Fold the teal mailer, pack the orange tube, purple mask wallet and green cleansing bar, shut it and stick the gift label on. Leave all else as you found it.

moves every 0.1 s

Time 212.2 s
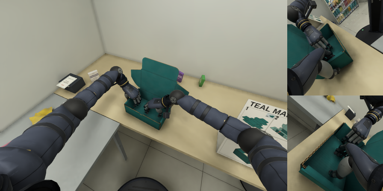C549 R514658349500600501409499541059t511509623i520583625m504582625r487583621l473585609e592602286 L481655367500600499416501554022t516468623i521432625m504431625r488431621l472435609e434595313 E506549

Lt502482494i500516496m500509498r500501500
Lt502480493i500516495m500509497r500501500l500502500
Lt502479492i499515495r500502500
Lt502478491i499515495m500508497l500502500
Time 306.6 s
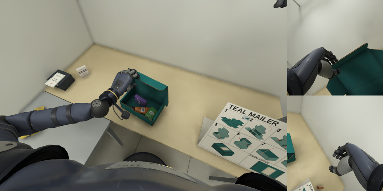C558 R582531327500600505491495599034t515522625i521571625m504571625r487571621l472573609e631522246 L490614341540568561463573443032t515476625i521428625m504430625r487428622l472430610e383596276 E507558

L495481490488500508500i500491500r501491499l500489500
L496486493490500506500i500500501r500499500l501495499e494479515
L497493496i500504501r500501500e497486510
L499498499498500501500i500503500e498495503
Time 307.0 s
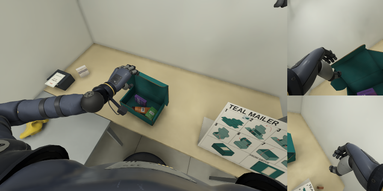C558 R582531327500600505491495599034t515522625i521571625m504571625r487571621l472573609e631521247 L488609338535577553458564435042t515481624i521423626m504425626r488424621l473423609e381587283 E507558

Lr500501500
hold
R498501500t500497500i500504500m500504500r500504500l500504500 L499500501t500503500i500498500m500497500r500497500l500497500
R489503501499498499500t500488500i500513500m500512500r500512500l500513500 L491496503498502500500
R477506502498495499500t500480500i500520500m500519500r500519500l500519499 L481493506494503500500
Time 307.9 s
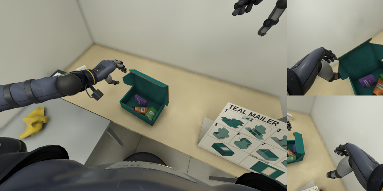C558 R563539327503600501479499598077t514500625i521593625m504593625r487593622l473594607e627517255 L471608342536588532450547428047t515484624i521423625m504422626r488421621l473420609e369566275 E507558

R466523493498495500500e491493513 L470518503484504504500
R463529491498494500500 L474530504482503506500
R458535490499494500500 L476542506480502507500e504494512
R455539489499495500500 L481551509480501507500
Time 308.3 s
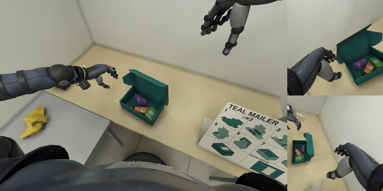C558 R546551323504600499472502596078t514500625i521593625m504593625r487594622l473594607e621514263 L458620343529595507444523421047t515484624i521423625m504422626r488421621l473420609e367560275 E507558

R456541488499495500500 L486552512482500508500
R459543487498495500500 L491553515483499508500
R462545486499495500500e476498531 L495551517485498507500
R464546486499495500500e473500533 L502546512490498505500
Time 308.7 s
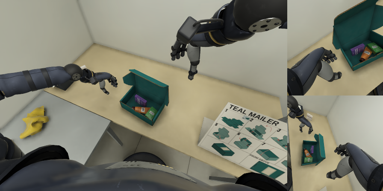C558 R528570318505600498465504593078t514500625i521593625m504593625r487594622l473594607e613512276 L453643349519597482444496418047t515484624i521423625m504422626r488421621l473420609e375566287 E507558

R466548486499495500500e471506535 L508540504494498504500
R468550486500496501500e470513537 L513534497
R471551486500496501500 L516530493
R475553487500496501500 L515523493
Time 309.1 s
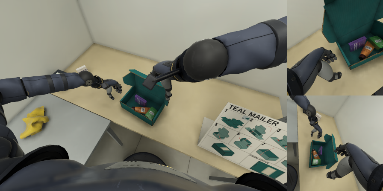C558 R515589313505600497459504591078t514500625i521593625m504593625r487594622l473594607e599518292 L457658349516596477445489417047t515484624i521423625m504422626r488421621l473420609e382574294 E507558

R479555489500496501500 L512518494
R484557492500496501500e477541527 L509512495
R489558494501496502500e483544520 L507508496
R496559497501496502500e492549512 L504504497
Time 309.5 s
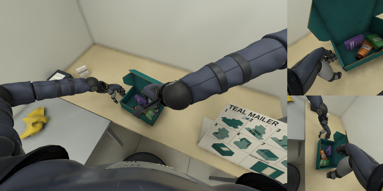C558 R506616308504600498453504588078t514500625i521593625m504593625r487594622l473594607e589535304 L462665346516596478445490417047t515484624i521423625m504422626r488421621l473420609e385578295 E507558

R504559499501497502500e502550505 L502501499
R513557504501497502500e512545497 Le500499500
R520555508502497502500e520539491
R521549509502498502500e523541485
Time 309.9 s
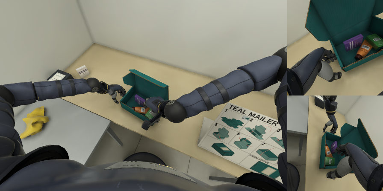C558 R510641310501600499448502586078t514500625i521593625m504593625r487594622l473594607e593554303 L463665346516596478445490417047t515484624i521423625m504422626r488421621l473420609e385578295 E507558

R517543509e522540483
R512539508e511534487
R506535506e504530490
R502529504e504529489
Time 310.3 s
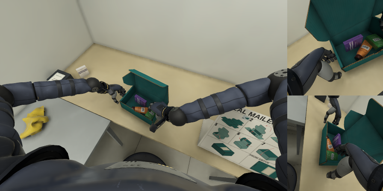C558 R516659313500600500448500585078t514500625i521593625m504593625r487594622l473594607e598570298 L463665346516596478445490417047t515484624i521423625m504422626r488421621l473420609e385578295 E507558

R501524502
R501521500
R501518500
R500511500
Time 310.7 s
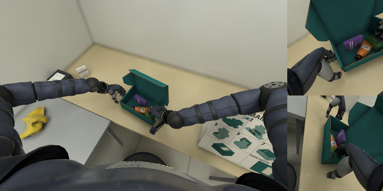C558 R516669313500600500448500585078t514500625i521593625m504593625r487594622l473594607e598578295 L463665346516596478445490417047t515484624i521423625m504422626r488421621l473420609e385578295 E507558

hold
hold
hold
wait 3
R500501500
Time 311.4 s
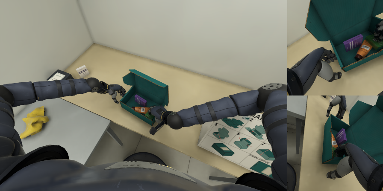C558 R516669313500600500448500585078t514500625i521593625m504593625r487594622l473594607e598579294 L463665346516596478445490417047t515484624i521423625m504422626r488421621l473420609e385578295 E507558

hold
R500501500
R500501500
hold
R500501501i500501500
R499501502
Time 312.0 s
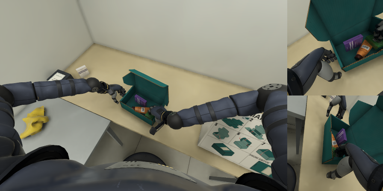C558 R516670314500600500448500585078t514500625i521593625m504593625r487594622l473594607e598579294 L463665346516596478445490417047t515484624i521423625m504422626r488421621l473420609e385578295 E507558

R498501503
R497501504
R496501504
R496501504i500503500
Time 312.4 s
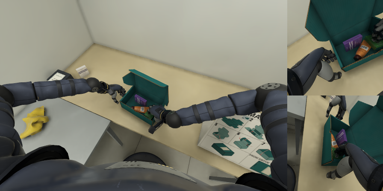C558 R514670315500600500448500585077t514500625i521591626m504593625r487594622l473594607e597579295 L463665346516596478445490417047t515484624i521423625m504422626r488421621l473420609e385578295 E507558

R497501504i500504499
R498502504
R498502503i500504499
R499501502i500504500
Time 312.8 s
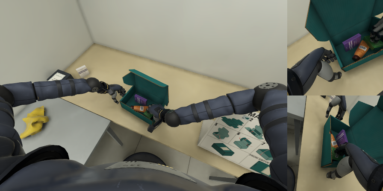C558 R514670316500600500448500585078t514500625i521592625m504593625r487594622l473594607e596579296 L463665346516596478445490417047t515484624i521423625m504422626r488421621l473420609e385578295 E507558

Ri500505500
hold
hold
Ri501503500
R500498501 L497497501
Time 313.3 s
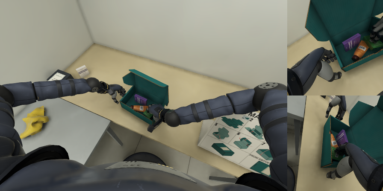C558 R514670316500600500448500585079t514500625i521594625m504593625r487594622l473594607e596579296 L463665346516596478445490417047t515484624i521423625m504422626r488421621l473420609e385578295 E507558

R500489501 L490490505
R500478499i500499500 L484482508500501499500t500506500i500494500m500494500r500494500l500494500
R500469496i499497500e506478505 L479474511501502498500t500514500i500485500m500485500r500486500l500490500
R499462493501499500500t501492499i499506500m500509500r500508500l499507496e507474505 L478468513502505495500t500522500i500478500m500478500r500480500l500485497
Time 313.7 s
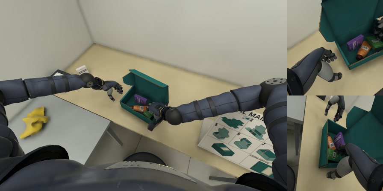C558 R514663316500600500448500585080t514500625i522596625m504593625r487594622l473594607e598574297 L458660348517596478444491417052t515487625i521420625m504420626r488418621l473416609e381573293 E507558

R498456490502499501500t501488498i500511499m500513500r501510500l500508496e509475502 L483465515503509491500t500523499i500478499m500477500r500480500l500485495
R497457487506498504500e513483496 L489464516505512488500l500490495
R495466483513496508500t500494499r500506500l499507496 L494465517507514486500r500493500
R496475482518494512500 L498467517508515486500r500496500l499494497
